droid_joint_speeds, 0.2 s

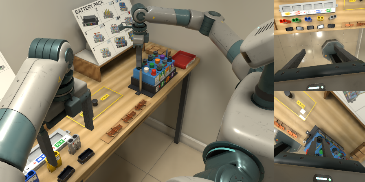R joints 95 51 -84 92 -87 100 -165, 637 -361 134, 0 0 -100, 44 -90 0, 22. L joints 124 56 -92 119 -60 103 -113, 451 287 292, 0 0 -100, 0 -100 0, 128. Torso joints 615. Base. Camera 81 565 803, 41 -67 -62, -85 -53 0

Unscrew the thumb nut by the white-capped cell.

[0.00, 0.00, 0.00, 0.00, 0.00, 0.00, 0.04, 1.00, 0.00, 0.00, 0.00, 0.00, 0.00, 0.00, 0.00, 0.00, 0.000, 0.000, 0.000, 0.00]
